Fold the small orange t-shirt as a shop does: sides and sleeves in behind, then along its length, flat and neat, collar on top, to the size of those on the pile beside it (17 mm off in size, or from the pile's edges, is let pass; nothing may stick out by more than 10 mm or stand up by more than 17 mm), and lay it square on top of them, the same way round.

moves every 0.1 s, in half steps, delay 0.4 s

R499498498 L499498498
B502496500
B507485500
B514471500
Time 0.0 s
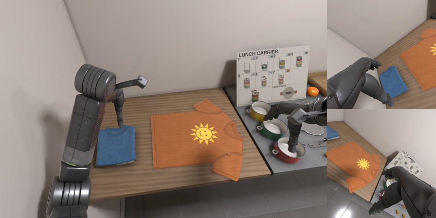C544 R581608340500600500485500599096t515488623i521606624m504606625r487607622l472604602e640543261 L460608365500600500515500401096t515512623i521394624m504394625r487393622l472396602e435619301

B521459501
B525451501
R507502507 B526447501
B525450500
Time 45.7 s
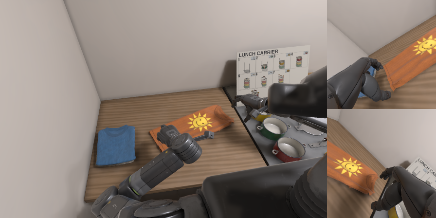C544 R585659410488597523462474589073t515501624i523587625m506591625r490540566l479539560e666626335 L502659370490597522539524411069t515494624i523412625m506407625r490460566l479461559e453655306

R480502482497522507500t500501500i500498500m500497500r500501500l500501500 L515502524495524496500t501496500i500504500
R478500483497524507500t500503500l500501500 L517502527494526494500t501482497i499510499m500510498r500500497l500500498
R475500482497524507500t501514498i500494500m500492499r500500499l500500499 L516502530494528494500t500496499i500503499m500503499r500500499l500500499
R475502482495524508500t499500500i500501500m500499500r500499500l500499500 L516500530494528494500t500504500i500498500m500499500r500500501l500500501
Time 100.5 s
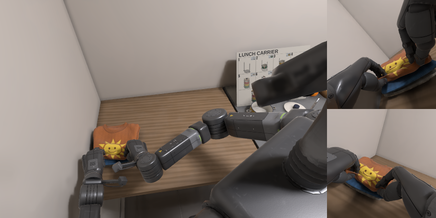C544 R456671363457588521483469594000t513538624i524548625m505555624r490543556l478542551e547635373 L427672362480579558517561423000t520460624i526443627m507446625r490457556l478459551e454649238

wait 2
R502498496t508542475m499482490 L502498496t502460476i493525488m497519488
R505498492t506528486i496492496m500491495r500499502l500499501 L503498493t500474486i495515493m498510493r500501502l500501501
R505498490t503502497i500509500m500506500r500498506l501498505 L504496491t497500498i498497498m499494499r500502506l501502505
R505496490t502485500i501521500m500516501r500499506l501497506 L502496492500500500500t496517501i500487499m499484501r500501506l501503506
R504496491t502480501i501522500m500517502r500499504l501498506 L502494492t496520501i500485499m500483501r500501504l501501507
R502494492t501480501i499518499m500514501r500500502 L503494493t497520501i500486500m500486501r500500502
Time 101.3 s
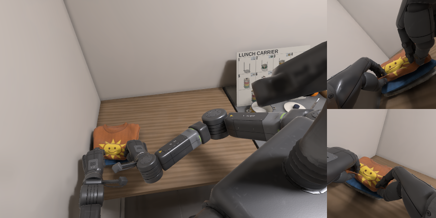C544 R456671363457588522483468593000t513538624i524548625m506555624r490543556l478542551e547635373 L427672361480579558517561423000t519459624i525443627m507446625r490457556l478459551e454649238

R503494493t500492501i499507500m500505501r500500502 L505494492t499508500i500495500m500495500r500500502
R503494493t500499500i499500500m500499500l500500501e493494500 L505494492t500501500i500500501
R505494492m500498500r500500502l500500501 L504494491i500502500m500502500r500500502l500500501
R502492492 L504492491
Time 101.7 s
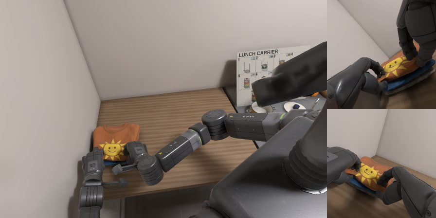C544 R456671361457588521483469593023t515529624i525566625m506568625r490541562l479539557e546636372 L427672360480579558517561423024t516471624i524432625m506432625r490458562l479461557e454648236

R502492492t500501500 L502492492
R503492493r500499501 L503492493r500501501
R505490492 L505490492
R505488492r500499501 L505488492
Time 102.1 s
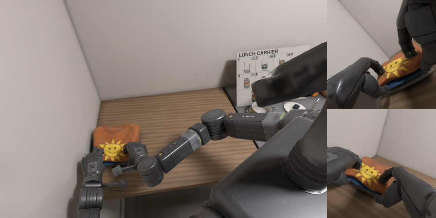C544 R456671359457588522483469593036t515521624i524572625m506572625r490541564l479539559e546635372 L428672358480579558517561423036t515479624i524428626m506427625r490458564l479461559e454648235

R505484492 L505484490r500501501
R505482492 L505480490
R506478494 L506478491
R507478496 L506478494
